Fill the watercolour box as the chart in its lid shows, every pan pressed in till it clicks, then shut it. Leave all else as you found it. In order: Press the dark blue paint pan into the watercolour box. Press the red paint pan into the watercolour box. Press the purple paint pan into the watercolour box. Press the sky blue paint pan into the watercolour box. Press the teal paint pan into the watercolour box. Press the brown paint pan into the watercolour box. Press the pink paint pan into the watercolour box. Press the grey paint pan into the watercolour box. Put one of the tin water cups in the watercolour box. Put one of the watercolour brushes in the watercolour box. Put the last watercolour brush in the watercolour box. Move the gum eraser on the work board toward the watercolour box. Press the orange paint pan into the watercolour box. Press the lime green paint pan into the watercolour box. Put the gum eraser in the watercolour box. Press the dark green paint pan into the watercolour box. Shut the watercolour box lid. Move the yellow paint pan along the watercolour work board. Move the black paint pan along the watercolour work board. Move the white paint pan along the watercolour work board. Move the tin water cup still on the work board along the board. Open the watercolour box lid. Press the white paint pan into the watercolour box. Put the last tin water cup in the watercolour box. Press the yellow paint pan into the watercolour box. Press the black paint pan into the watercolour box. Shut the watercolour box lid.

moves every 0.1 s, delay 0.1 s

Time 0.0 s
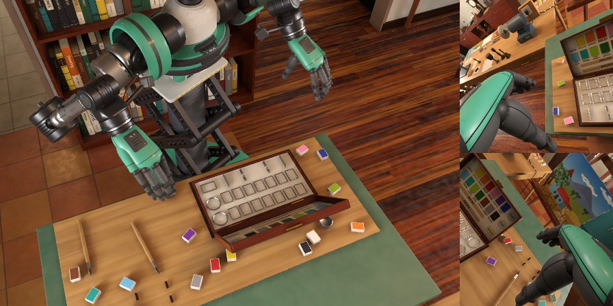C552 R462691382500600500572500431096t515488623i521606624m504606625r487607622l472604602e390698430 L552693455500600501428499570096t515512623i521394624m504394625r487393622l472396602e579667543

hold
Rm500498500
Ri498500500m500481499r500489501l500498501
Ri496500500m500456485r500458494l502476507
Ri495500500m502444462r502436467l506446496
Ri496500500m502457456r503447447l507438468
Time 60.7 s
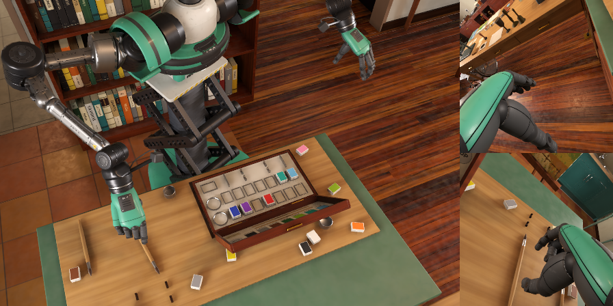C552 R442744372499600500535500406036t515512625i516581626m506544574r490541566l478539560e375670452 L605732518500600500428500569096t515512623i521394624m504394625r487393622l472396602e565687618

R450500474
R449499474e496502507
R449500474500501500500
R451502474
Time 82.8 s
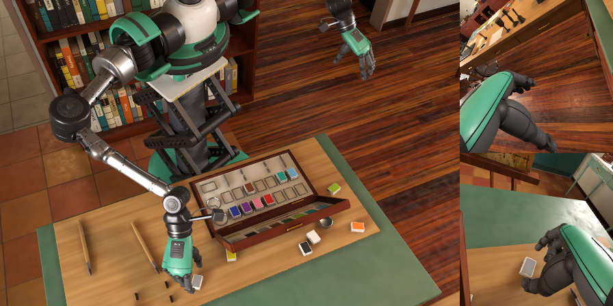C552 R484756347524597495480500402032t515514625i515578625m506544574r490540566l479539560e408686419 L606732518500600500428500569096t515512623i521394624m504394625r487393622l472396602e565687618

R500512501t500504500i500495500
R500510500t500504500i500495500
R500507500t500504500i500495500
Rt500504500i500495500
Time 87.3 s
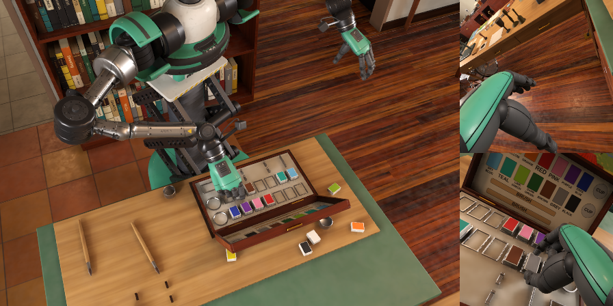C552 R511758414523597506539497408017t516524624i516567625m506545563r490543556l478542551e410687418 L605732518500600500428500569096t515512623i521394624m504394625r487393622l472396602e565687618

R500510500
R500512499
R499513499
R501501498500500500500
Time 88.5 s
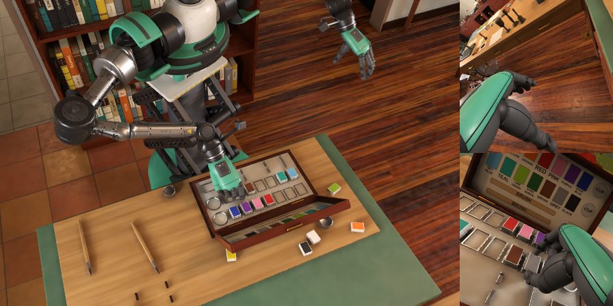C552 R511758414523597506538497408017t516523624i515567625m506545563r490543556l478542551e410687418 L605732518500600500428500569096t515512623i521394624m504394625r487393622l472396602e565687618

R500498498500500500500i500501500
R501496498t500499500i500502500
R501488498t500499500i500502500
R499479498500498500500t500499500i500504500
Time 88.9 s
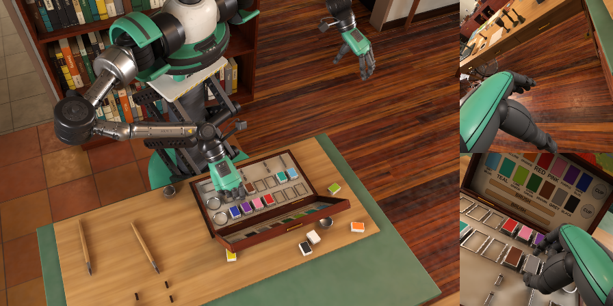C552 R511756413523597506538497408022t516520624i516569625m506545563r490543556l478542551e409687419 L605732518500600500428500569096t515512623i521394624m504394625r487393622l472396602e565687618

R494473496500494501500t500493500i500510500m500499505r500500503l500499501
R488473493499490502500t500490500i500512500m500499506r500498506l500498505
R484481489498485504500t500492500m500500506r500499504l500498504
R482491488498482504500i499505500m500500506r500498506l501499506
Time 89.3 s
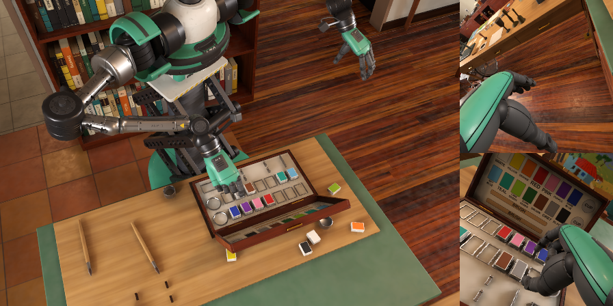C552 R507746410519598507551497414035t515512624i516580625m506544568r490542561l478540554e400686423 L605732518500600500428500569096t515512623i521394624m504394625r487393622l472396602e565687618

R480498488499481504500i499502500m500500505
R477499488498481504500m500500504r500498503l501500504
R474499490498481504500r500500502l500500502
R470500494498481504500m500500501
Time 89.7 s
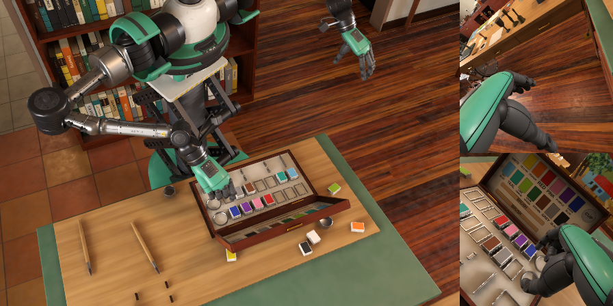C552 R497745406511599509572498431037t515511624i515582625m506544573r490540565l479540559e390690430 L606732518500600500428500569096t515512623i521394624m504394625r487393622l472396602e565687618

R467500500497481504500r500500501
R464500505496481503500e473513530
R461500510496481503500e472517535
R458500513497481503500
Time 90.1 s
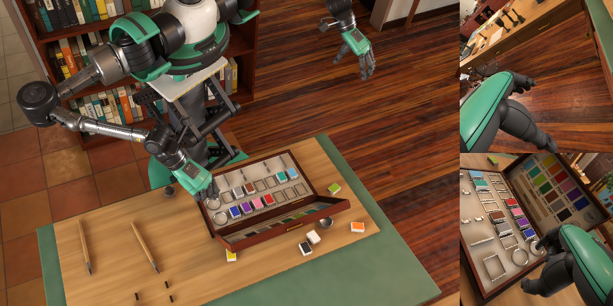C552 R482745407505600506588498453037t516511624i515582625m506544574r490540566l478539559e378695443 L605732518500600500428500569096t515512623i521394624m504394625r487393622l472396602e565687618

R459501516497481503500
R461503516497481503500
R464508515497482503500e485511535
R469512512497485502500
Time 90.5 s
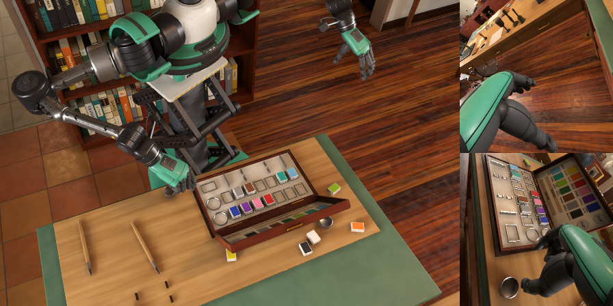C552 R466747413501600501597499477037t516511624i515582625m506544574r490540566l478539559e370700459 L605732518500600500428500569096t515512623i521394624m504394625r487393622l472396602e565687618

R479518509499490502500
R488521505500495502500
R495514502500498501500
hold
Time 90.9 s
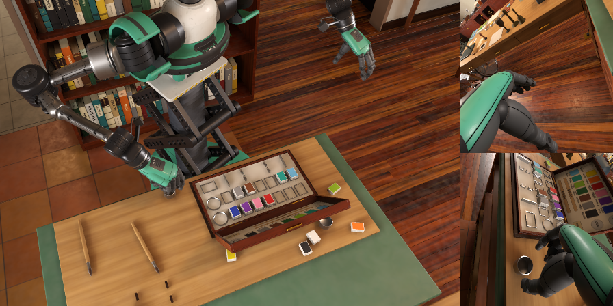C552 R460754415499600499599501487037t516511624i515582625m506544574r490540566l478539559e368701465 L605732518500600500428500569096t515512623i521394624m504394625r487393622l472396602e565687618

R500500500
hold
R500500500t499503500i500497500
R500504500t499505500i500495500
R500509500500499499500i500495500
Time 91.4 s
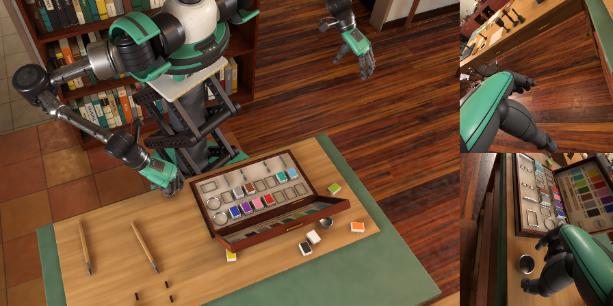C552 R460755415499600499599501487034t515513624i515580625m506544574r490540566l478539559e368701465 L605732518500600500428500569096t515512623i521394624m504394625r487393622l472396602e565687618

R499512500t500504500i500495500
R499512500t500504500i500495500
R500509500t500504500i500495500e501502499
R500506500t500504500i500495500e502504499
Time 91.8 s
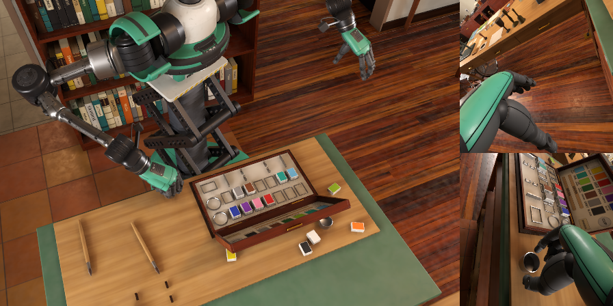C552 R460759415500600500599500488026t515518624i515574625m506544574r490540566l478539559e368701464 L605732518500600500428500569096t515512623i521394624m504394625r487393622l472396602e565687618

R500503500t500504500i500495500
Rt500504500i500495500
Rt500504500i500495500
R500498500501500500500t500505500i500495500
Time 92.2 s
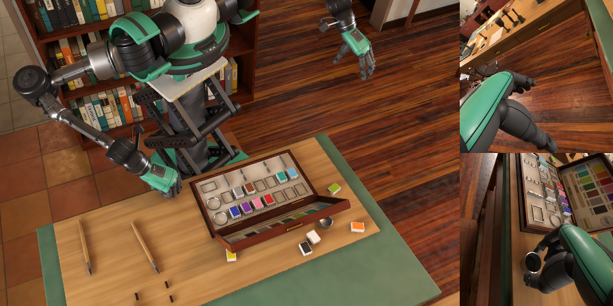C552 R460760415500600499599500488020t515521625i515570626m506544574r490540566l478539559e368701464 L605732518500600500428500569096t515512623i521394624m504394625r487393622l472396602e565687618

R500491500t500504499i500496499
R501483499t501509498i501491498m500500498r500500498l501500499
R506472497t501514497i502486496m500500497r500500497l501500497
R513465493500501500500t501514497m500500497
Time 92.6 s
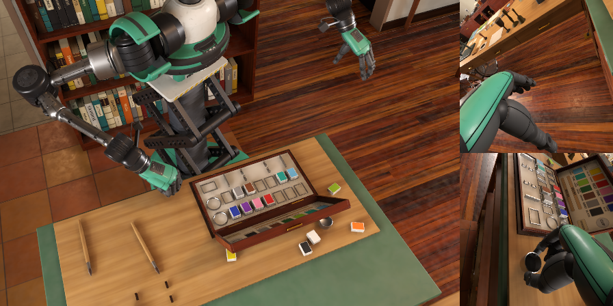C552 R460753415500600500599500488018t515523624i515568625m506544572r490540564l479540558e368701464 L605732518500600500428500569096t515512623i521394624m504394625r487393622l472396602e565687618

R526473485500505500500t501515497i502485496m500500497r500500497e512495469
R537486478500509500500m500500497r500500497l500500498e519491457
R543495474500509500500m500500497l500500498e524486452
R544499474500509500500m500500497r500500497l500500498e529484453
